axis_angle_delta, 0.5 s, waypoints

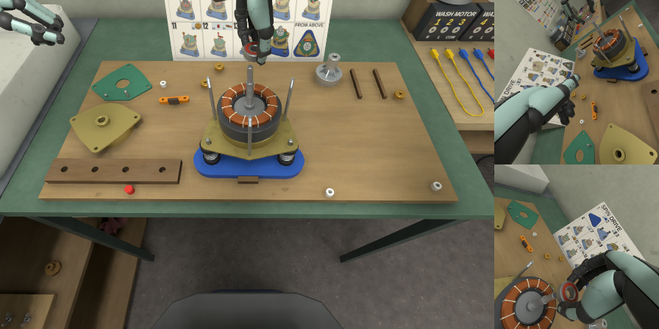R 494 -10 1043, 1 -1 -100, 95 32 1, 25, tips 13 19 104, 21 57 105, 5 56 105. L 501 298 1025, 0 0 -100, -57 82 0, 0, tips 54 -80 67, 19 -53 79, 4 -54 83. Base. Head 0 46. Camera 202 2 1240, 49 0 -87, 0 -100 0

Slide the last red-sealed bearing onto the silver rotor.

right position: -0.7 0.9 -0.7; rotation: 0.59 0.43 0.68 0.3; gripper: 1.1; thumb: 0.1 0.9 -0.2; index: -0.1 -0.5 -0.1; middle: 0.0 -0.4 -0.2
left position: 0.0 0.0 0.0; rotation: -0.67 0.11 0.73 0.1; thumb: 0.0 0.0 0.0; index: 0.0 -0.1 0.1; middle: 0.0 -0.1 0.0
base: 0.0 0.0 0.0
